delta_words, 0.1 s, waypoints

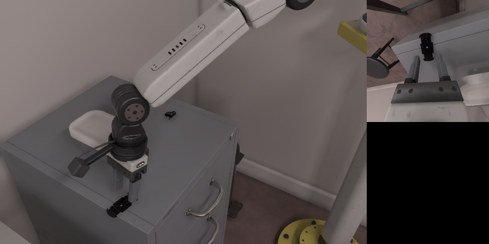R -109 517 448, -11 98 -13, -75 0 66, 34. Camera 1332, 1 61 79, 100 -1 0

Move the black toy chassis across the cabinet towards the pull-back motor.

R left 1 down 17 near 2
